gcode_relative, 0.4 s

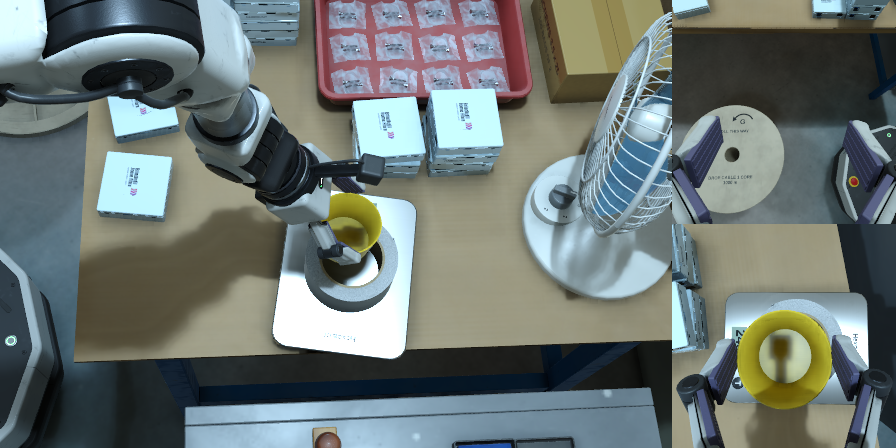R 534 -579 894, 35 -45 -82, -79 -61 0, 76. L 500 318 989, 49 -55 -68, -74 -67 0, 96. Camera 190 -777 1830, 33 21 -92, 67 -74 7

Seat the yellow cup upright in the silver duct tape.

T1 G91 G1 X-2.2 Y-9.4 Z-48.0 A-0.3 B0.3 C0.1 S72.5
T2 G91 G1 X0.6 Y-0.4 Z-0.2
